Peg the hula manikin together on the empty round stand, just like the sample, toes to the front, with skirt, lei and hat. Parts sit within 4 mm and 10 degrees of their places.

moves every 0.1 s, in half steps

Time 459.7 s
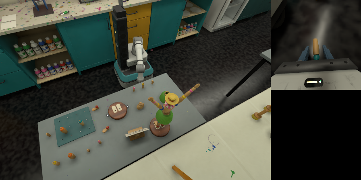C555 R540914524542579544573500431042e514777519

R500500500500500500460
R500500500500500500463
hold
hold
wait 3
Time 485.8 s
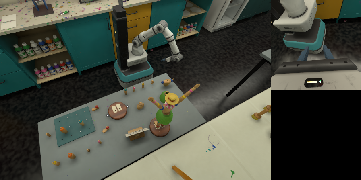C555 R586794575445563554576512564050e564688578

R509562609521496511500
R508560611520496510500
R506560612518498506500
R506560612518500506500
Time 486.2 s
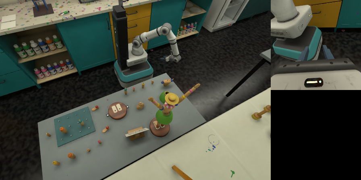C555 R587807599439550561574508567050e577698583

R505560610515500506500
R503562612512502506500
R502562613511504504500
R502562613511506504500
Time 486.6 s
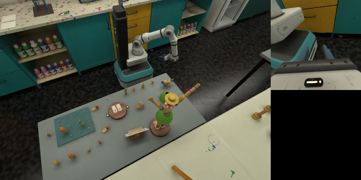C555 R588821624437541566574505567050e589709593

R501562611508506504500
R499564610504508502500
R499566610501508502500
R497566609498510501500
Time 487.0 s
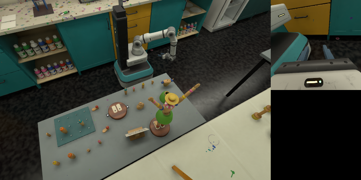C555 R587835648439537570576505564050e598722607

R497568609497510500500
R497570606497512500500
R496574605496512498500
R496576605495512497500
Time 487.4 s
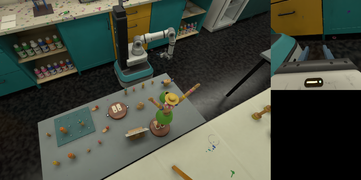C555 R586850671444539573581506558050e602734625

R496578605492514496500
R496578602491514495500
R496578602489514493500
R496580602489514493500
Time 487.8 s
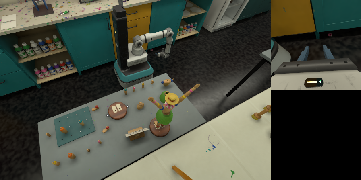C555 R584866694452545575586508550050e602746644

R494580603490514490500
R496580602490516490500
R496578602490516490500
R496576605491516489500
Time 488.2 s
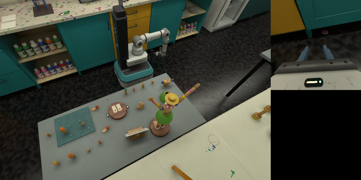C555 R583883717463553576591506541050e595759664

R493570607494516489500
R491568609495514491500
R488564605497512492500
R488558598499512493500
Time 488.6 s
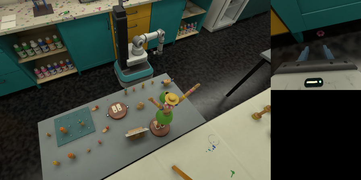C555 R580898740472557577595502532050e583772681

R489544580
R490532556500504497500
R498516530
R500506510
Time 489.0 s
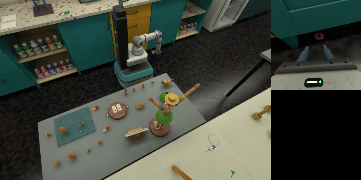C555 R578903750475557578595500530050e575780687

hold
hold
R502500499
R502510499e500508500
R500524500e498524501
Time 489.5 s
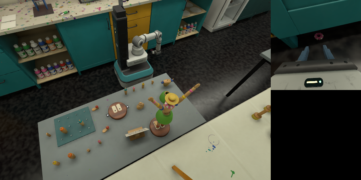C555 R578904750475557578595500530050e575781687

R500536500e498534501
R500532500e498532501
R500520500e500518500
hold
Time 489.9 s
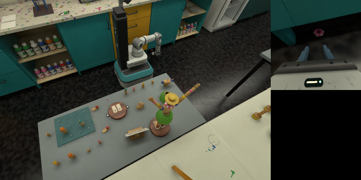C555 R578911750476557578595500530050e575787687

hold
R500500500
hold
hold
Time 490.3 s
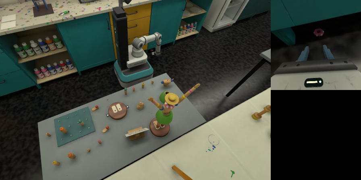C555 R578911750475557578595500530050e575788687

R500502523504498502523
R500504546510494503500
R499504554512492503500
R500502556512492503500
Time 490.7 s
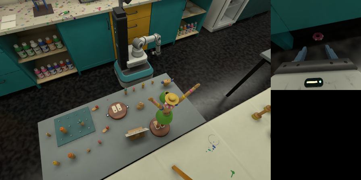C555 R578912758472552580594500533070e573794688

R500502556511492504500
R499502551511492504500
R502502532
hold
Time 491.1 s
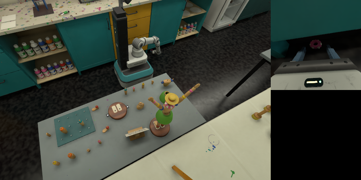C555 R578912768466546582592500539073e569803688

R501498502
hold
R498500501
R495500509
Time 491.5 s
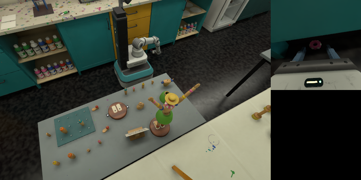C555 R578912768466546582592500538073e568803688

R490502520
R488502527
R487504525
R490502520
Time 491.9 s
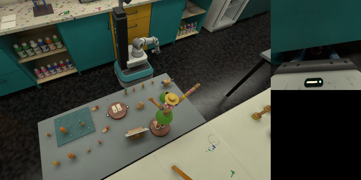C555 R575913773466546582592500538073e565805689

R493504513
R496502508
hold
hold
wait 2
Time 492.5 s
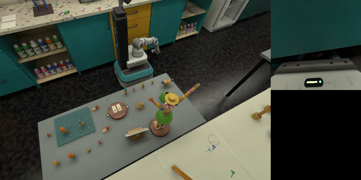C555 R574913775466546582592500538073e564807690

R500502500
hold
hold
R501500502500500500460
R500500503500500500460
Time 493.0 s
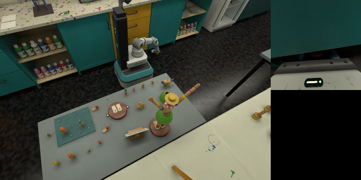C555 R574913775466546582592500538072e564807690

R500500503500500500460
R498500501500500500460
R500500500500500500460
R500500500500500500460
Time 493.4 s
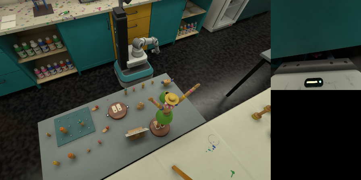C555 R574913775466546582592499538049e564807690

R500500500500500500490
R500500500500500500490
R500500500500500500490
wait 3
R502498496
R503494490
R508490481
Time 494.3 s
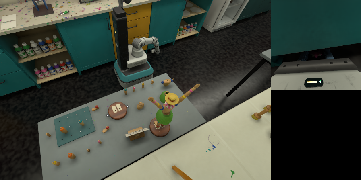C555 R575913774466546582592499538049e564806690

R512490470
R516488459
R520486454
R518484458
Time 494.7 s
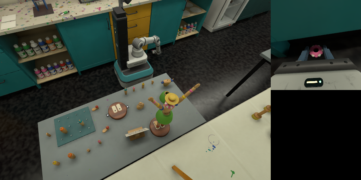C555 R579910765467546583593499538049e570800688

R514484466
R508490481
R502496493
hold
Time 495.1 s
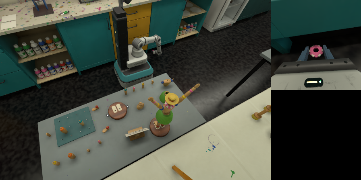C555 R580908761466546582592499538049e573797686

hold
R508490478
R520478451500498500500
R524466423501494502500
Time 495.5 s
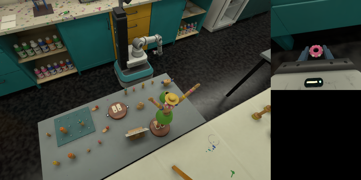C555 R583905754466546582592499539049e576793684

R522460402504490502500
R516450391508484501500
R511442387510480503500
R505436387514476505500
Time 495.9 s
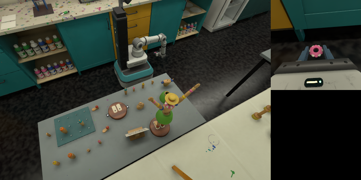C555 R586896733458542581588498547049e589782672

R499432389515474503500
R498428390515474503500
R498424390517474502500
R497424393517474502500
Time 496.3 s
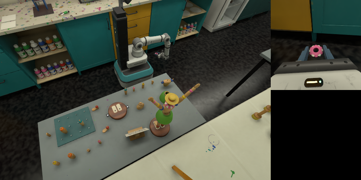C555 R586879706442531575577492563049e598772656

R497422393517474502500
R500422393517472502500
R500422393516474500500
R500422393514474499500
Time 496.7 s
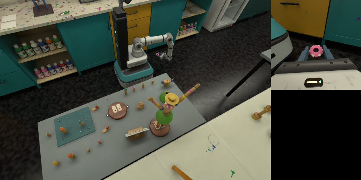C555 R586864686430523568566485574049e603761641

R502422392514474499500
R503424391513476497500
R503426391512476496500
R503426391509476495500
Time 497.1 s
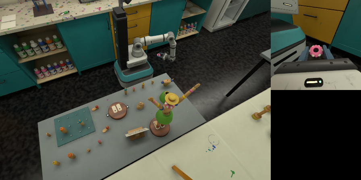C555 R586846659419519555550475583049e604748627

R503428391509476495500
R502428389508476494500
R504430388507478492500
R505430389504478492500
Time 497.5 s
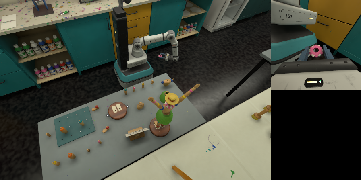C555 R587831635412522543536468588049e601735614

R504430388503478490500
R502430389501478489500
R502432389500480490500
R502432389497480490500
